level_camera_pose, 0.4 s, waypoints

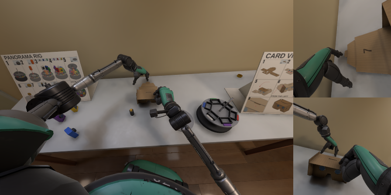R 32 419 358, -42 71 57, 13 -57 81, 0, tips 21 44 80, 17 51 125, 6 43 75, -10 40 66, -22 39 60. L -59 479 546, -14 99 8, -85 -8 -52, 96, tips 15 10 124, 24 -102 126, 6 -103 125, -10 -40 66, -22 -39 59. Base. Camera 508, -3 78 63, 100 3 0
R508605340458571557513443581000t500500500i500500500m500500500r500500500l500500500 L485620387486599508415492448096t500500500i500500500m500500500r500500500l500500500 B500500500

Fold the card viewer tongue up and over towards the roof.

R508607339459572556513444582000t500501500i500499499 Lt500499500i501498499
